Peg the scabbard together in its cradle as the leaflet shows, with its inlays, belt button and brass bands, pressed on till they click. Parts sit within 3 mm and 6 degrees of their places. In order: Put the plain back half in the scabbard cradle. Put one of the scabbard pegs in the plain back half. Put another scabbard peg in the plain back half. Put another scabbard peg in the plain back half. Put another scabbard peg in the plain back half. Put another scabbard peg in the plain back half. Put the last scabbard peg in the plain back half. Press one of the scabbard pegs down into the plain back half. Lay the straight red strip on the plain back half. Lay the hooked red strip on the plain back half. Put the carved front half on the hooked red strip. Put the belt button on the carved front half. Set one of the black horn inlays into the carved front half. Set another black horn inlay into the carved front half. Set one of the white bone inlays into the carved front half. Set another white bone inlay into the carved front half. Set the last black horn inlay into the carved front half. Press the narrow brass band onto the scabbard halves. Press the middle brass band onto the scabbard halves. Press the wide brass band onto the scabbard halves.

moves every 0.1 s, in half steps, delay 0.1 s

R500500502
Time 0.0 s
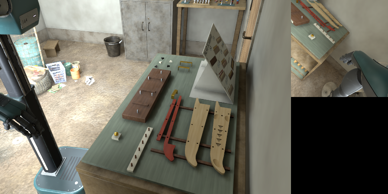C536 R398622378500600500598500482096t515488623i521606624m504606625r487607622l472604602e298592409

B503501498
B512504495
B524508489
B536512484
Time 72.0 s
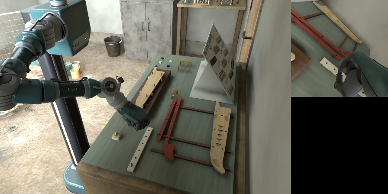C536 R487660419500600499597499478000t517538605i519553607m507544565r490542557l478541552e396587382

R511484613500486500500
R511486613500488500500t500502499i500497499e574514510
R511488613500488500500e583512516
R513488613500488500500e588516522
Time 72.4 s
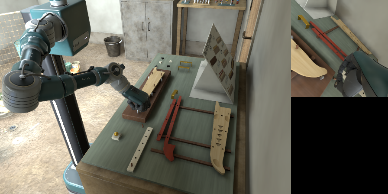C536 R489657442501600499599499487000t517539605i519551606m507544564r490542557l478541552e412590384

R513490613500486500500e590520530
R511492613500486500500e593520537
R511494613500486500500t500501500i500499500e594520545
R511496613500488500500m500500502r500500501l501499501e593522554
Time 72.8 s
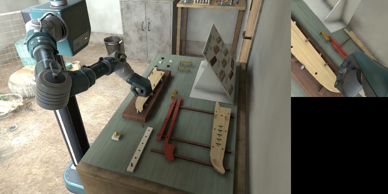C536 R492656465500600499600500496000t517539605i519551607m507544564r490542557l478541552e432594392

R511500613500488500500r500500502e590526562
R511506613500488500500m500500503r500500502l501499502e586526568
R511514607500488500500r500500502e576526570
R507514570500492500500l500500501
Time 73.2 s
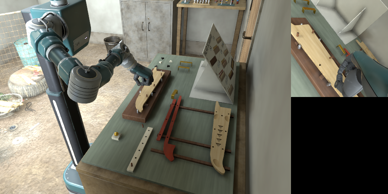C536 R495658490500600499600500506000t517539605i519551607m507544567r490541560l479540554e450599407

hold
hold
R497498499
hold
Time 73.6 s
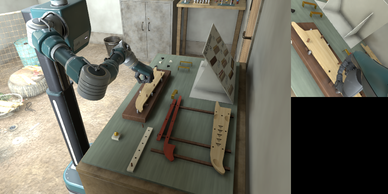C536 R495658491500600499600500506000t517539605i519551607m507544568r490542560l478540555e451601409

hold
R497494480t500501500i500499500m500500501r500500501l501500501
R493488453500498500500t500497501i499504501m500499503r500500502l500500502
R490488423500496500500t500494501i499510501m499500505
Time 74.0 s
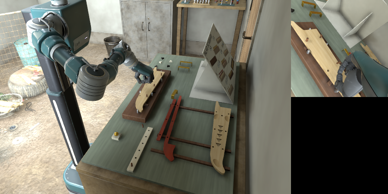C536 R495657486500600499600500506000t517538606i519552608m507544569r490541561l479540556e448599405

R490492405500494500500t500493501i498511500m499500505r500500502l500500502e415468429
R491496397i499508500m500500503r500500502e405462429
R491498398500496500500m500500502r500500502l500500502e402466439
R489502399500494500500i500501500r500500502e399468449
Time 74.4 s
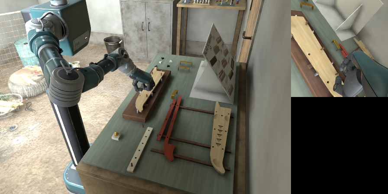C536 R493656465500600499600500510006t517532607i518563608m506543574r490541564l478540558e430592391

R489506399500494500500
R489510397500494500500r500499501l501499501
R491514398r500499501
R492522400500496500500
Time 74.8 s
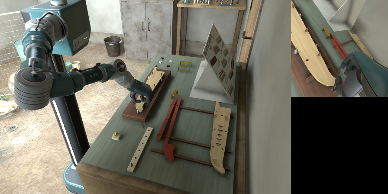C536 R491658441500600499599500514007t517531607i518563608m506544574r490541565l479539559e410587384

R491532409500496500500
R492540434
R495538464500498500500
R497524486
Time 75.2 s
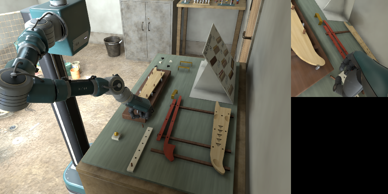C536 R490666428500600500599500516007t517531607i518563608m506544574r490540566l479539559e402587382

R499510496
R499500503
hold
hold
hold
